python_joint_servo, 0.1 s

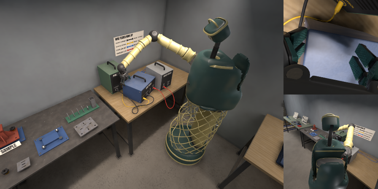R joints 116 24 40 85 -66 -76 77, 826 -235 209, -14 -30 -94, -53 -78 33, 99. Torso joints 778. Base. Camera 696 1093 1124, -3 -77 -64, -100 3 1
arm.servo_j([2.033, 0.426, 0.700, 1.481, -1.150, -1.324, 1.348])
arm.gripper.move(0.099)
torso.move(0.778)
base.move(0.000, 0.000, 0.000)

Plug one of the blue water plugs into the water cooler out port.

arm.servo_j([2.043, 0.435, 0.668, 1.486, -1.158, -1.353, 1.359])
arm.gripper.move(0.090)
